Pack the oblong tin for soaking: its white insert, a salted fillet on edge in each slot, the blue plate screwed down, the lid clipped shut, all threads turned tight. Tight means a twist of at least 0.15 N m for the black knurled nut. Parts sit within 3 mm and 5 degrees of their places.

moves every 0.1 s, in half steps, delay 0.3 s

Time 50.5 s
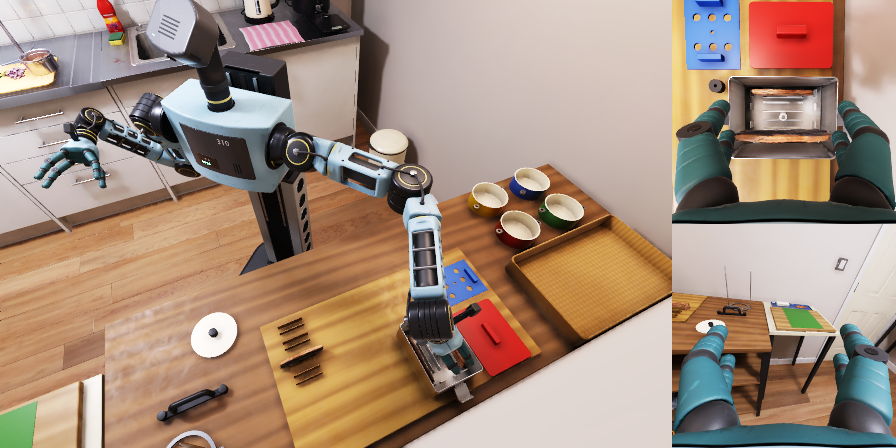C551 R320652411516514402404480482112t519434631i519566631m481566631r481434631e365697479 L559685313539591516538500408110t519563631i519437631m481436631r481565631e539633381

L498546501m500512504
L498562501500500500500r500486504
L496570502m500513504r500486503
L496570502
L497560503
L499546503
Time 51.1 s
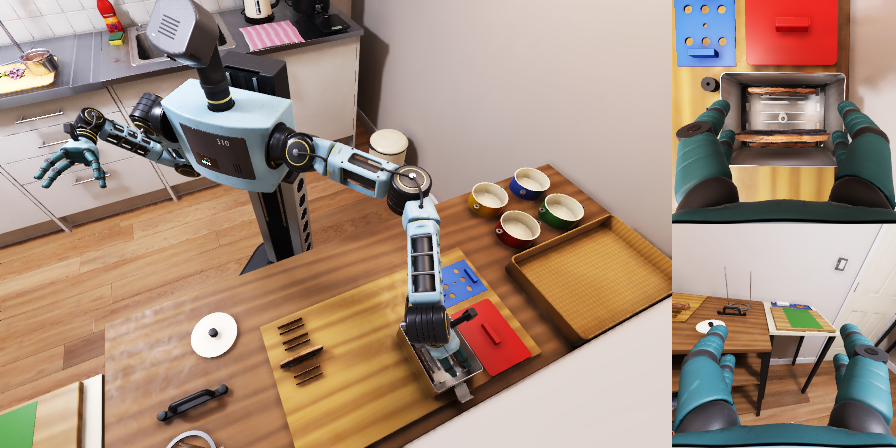C551 R320652411516514402404481482112t519434631i519566631m481566631r481434631e365697479 L559693313539591516538500408110t519563631i519437631m481435631r481564631e538636380

L499528503m500514503
hold
L499502503m500515504
Lm500515504r500486504
hold
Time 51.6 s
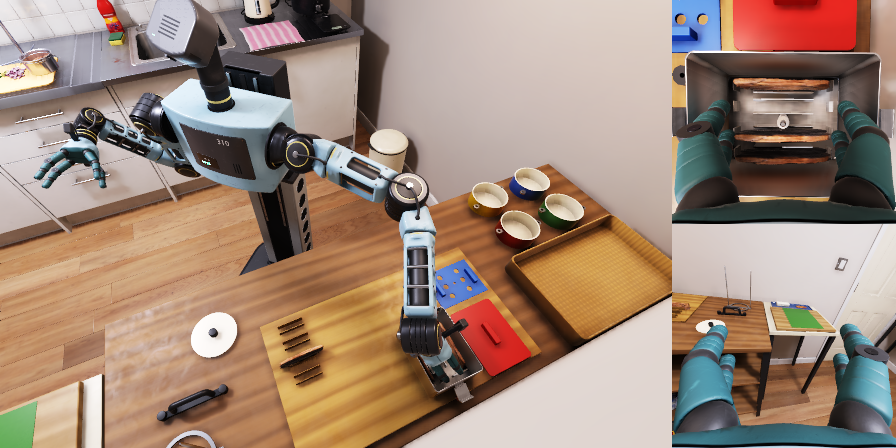C551 R320652411516514402404480482112t519434631i519566631m481566631r481434631e365697479 L559705313539591516538500408110t519563631i519437631m481435631r481564631e538638379

hold
Lt500509497i500491497m500505502r500496502
Lm500503501r500497501
Lm500502501r500498501
Li500497498m500501500r500499500
Lt500501499i500499499m500499500r500499500
Lr500501499
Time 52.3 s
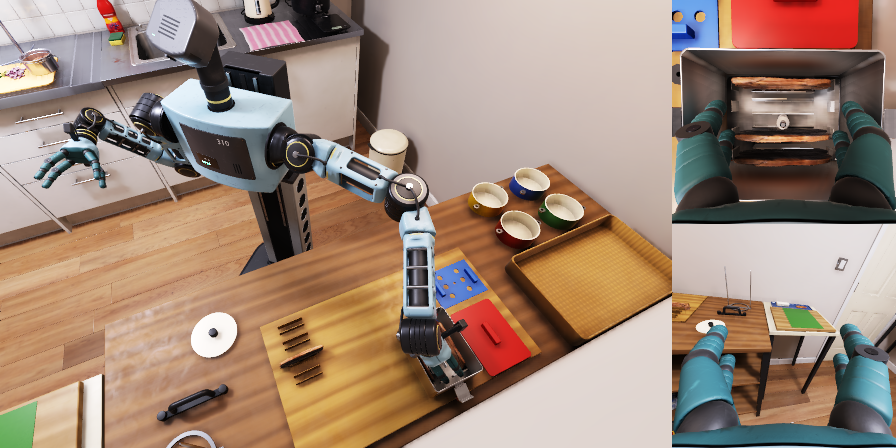C551 R320652411516514402404480482112t519434631i519566631m481566631r481434631e365697480 L559705313539591516538500408112t519571629i519430629m481435631r481566631e538638379

Lm500498499r500502499
Lm500498499
Lm500497499r500503499
Lm500496498r500504498
L499484503
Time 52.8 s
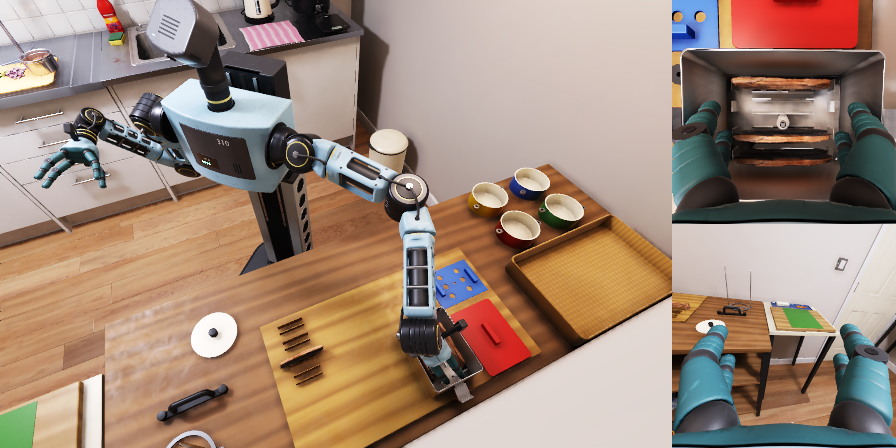C551 R320652411516514402404480482112t519434631i519566631m481566631r481434631e365697480 L559705313539591516538500408112t519572628i519428628m481431629r481568629e538638379

L499462503
L496432502
L492404501500504500500
L472400501499514503500
L439414500499532507500
L407442501498550510500
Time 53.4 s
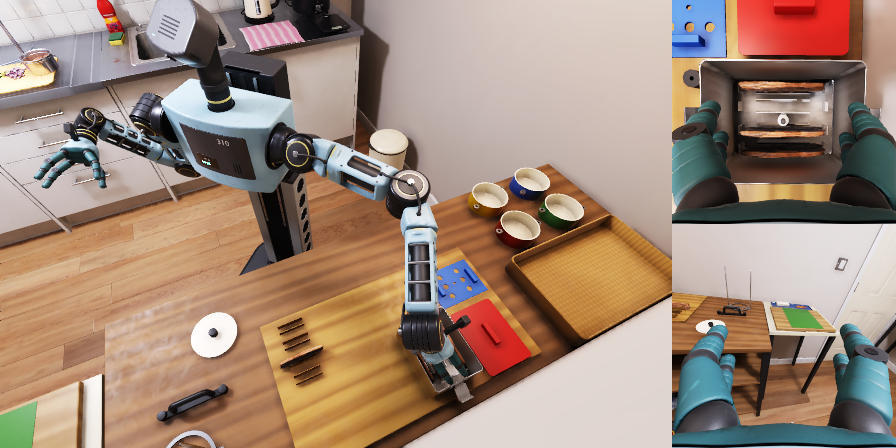C551 R320652411516514402404480482112t519434631i519566631m481566631r481434631e365697480 L558695313539591516538500407112t519572628i519428628m481428628r481572627e538635381

L387468501496562511500
L378488501496568511500
L374498500495570509500
L371502499493570505500
L373500499492570501500
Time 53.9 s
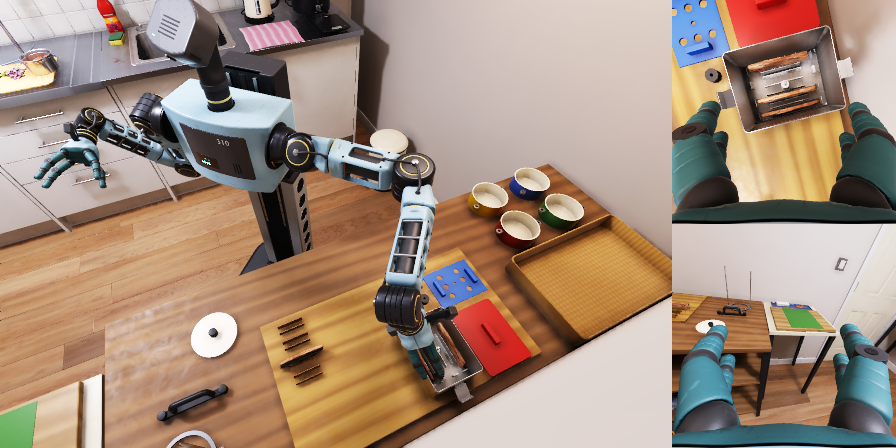C551 R320652411516514402404481482112t519434631i519566631m481566631r481434631e365697479 L540683312537593500503498400112t519572628i519428628m481428628r481572627e541627386

L373500499493570499500
L373500499491570495500
L370502498491568493500
L370502498489568490500
L373502499489568485500
